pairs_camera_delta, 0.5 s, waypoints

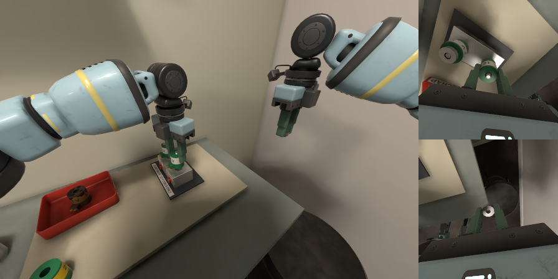R 210 -26 389, 0 86 51, 83 -29 48, 25. L -96 48 415, -1 87 50, 83 29 -48, 35. Base. Camera 364, 0 -86 -51

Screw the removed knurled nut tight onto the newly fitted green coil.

R: position x=+0 y=+0 z=+0 grip=-10 | L: position x=+0 y=+5 z=+3 grip=-6 | base forward=+0 left=+0 turn_left=+0.0
